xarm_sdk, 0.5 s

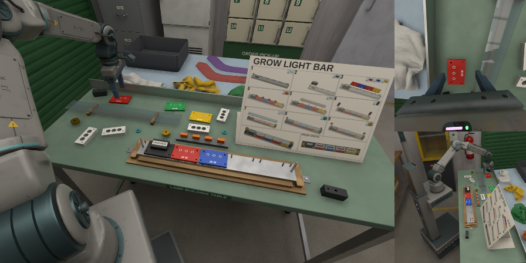R 641 -202 63, 0 0 -100, -89 46 0, 72. Base. Camera -132 -162 509, 62 -35 -71, -48 -88 1
arm.set_servo_cartesian([640.7, -202.3, 63.4, 179.8, 0.1, -117.6])
arm.set_gripper_position(556)
base.move(0.0, 0.0, 0.0)

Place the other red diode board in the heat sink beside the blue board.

arm.set_servo_cartesian([660.0, -195.8, 42.8, 180.1, 0.3, -124.6])
